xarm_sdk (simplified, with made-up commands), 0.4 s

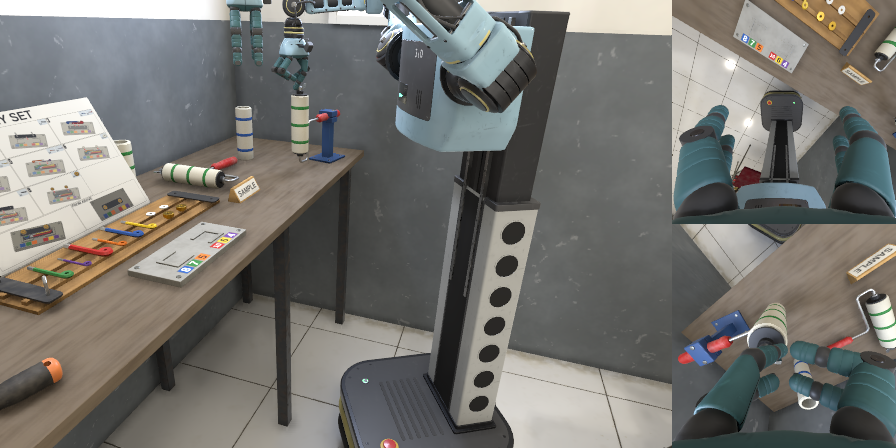R 303 -524 1077, 0 0 -100, 90 44 0, 0, tips 1 -3 134, 19 13 105, -19 13 106, -19 -12 105. L 454 -21 1194, 0 0 -100, 0 -100 0, 112, tips 19 66 131, 19 -66 131, -19 -66 131, -19 66 131. Base. Camera 478 933 1260, -20 -89 -40, -98 20 3
right.set_servo_cartesian([302.9, -524.1, 1077.3, -180.0, -0.1, 115.8])
right.set_gripper_position(2)
right.move_thumb(0.9, -3.5, 133.8)
right.move_index(18.6, 13.0, 105.2)
right.move_middle(-18.6, 12.5, 105.8)
right.move_ring(-18.6, -12.3, 105.5)
left.set_servo_cartesian([454.2, -20.9, 1193.6, -179.9, 0.1, 0.0])
left.set_gripper_position(850)
left.move_thumb(18.6, 66.1, 131.0)
left.move_index(18.6, -66.1, 131.0)
left.move_middle(-18.6, -66.1, 131.0)
left.move_ring(-18.6, 66.1, 131.0)
base.move(0.0, 0.0, 0.0)

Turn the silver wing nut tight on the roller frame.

right.set_servo_cartesian([290.4, -560.8, 1076.5, -180.2, 0.1, 115.8])
right.set_gripper_position(0)
right.move_thumb(1.0, 2.7, 130.9)
right.move_index(18.6, 12.7, 105.1)
right.move_middle(-18.6, 12.6, 106.2)
right.move_ring(-18.6, -12.5, 106.1)
left.set_servo_cartesian([454.5, -21.3, 1193.4, -179.9, 0.1, 0.0])
base.move(0.1, 0.0, 0.0)
